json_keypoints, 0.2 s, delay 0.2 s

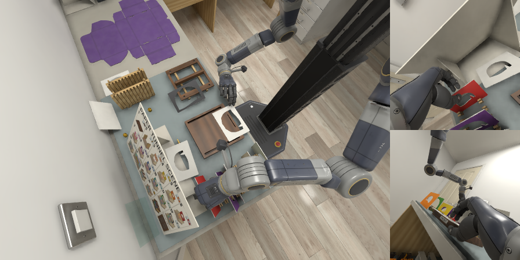R 310 -75 39, 38 80 -47, 20 43 88, 20, tips 15 29 124, 24 64 125, 6 64 125, -10 40 66, -22 39 60. L 606 213 155, -4 0 -100, -100 5 4, 11, tips 15 -34 124, 23 -60 126, 6 -60 125, -10 -40 66, -21 -39 60. Base. Camera 640 211 813, -14 -30 -94, -89 46 -1
{"right": {"points": [264.7, -170.3, 95.6, 306.1, -83.1, 21.5, 314.0, -66.1, 56.8], "thumb": [15.2, 29.0, 123.9], "index": [23.8, 63.9, 125.3], "middle": [6.1, 64.2, 125.3], "ring": [-9.9, 40.2, 66.1], "little": [-21.7, 39.4, 59.6]}, "left": {"points": [610.9, 212.3, 274.9, 590.3, 213.6, 155.7, 621.6, 212.1, 154.4], "thumb": [15.5, -33.8, 124.4], "index": [23.4, -60.1, 125.6], "middle": [6.3, -60.3, 125.1], "ring": [-9.7, -39.9, 65.9], "little": [-21.4, -38.7, 59.8]}, "base": [0.0, 0.0, 0.000]}

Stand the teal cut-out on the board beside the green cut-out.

{"right": {"points": [272.7, -153.7, 95.4, 314.2, -66.6, 21.3, 322.1, -49.5, 56.8], "thumb": [15.3, 28.8, 123.9], "ring": [-10.0, 40.1, 65.6], "little": [-21.5, 39.4, 59.7]}, "left": {"points": [611.0, 212.3, 274.9, 590.2, 213.6, 155.6, 621.8, 212.0, 154.3], "thumb": [15.5, -33.7, 124.4], "middle": [6.5, -60.3, 125.0], "ring": [-9.7, -39.9, 65.8], "little": [-21.2, -38.6, 59.9]}, "base": [-0.2, -0.1, 0.000]}
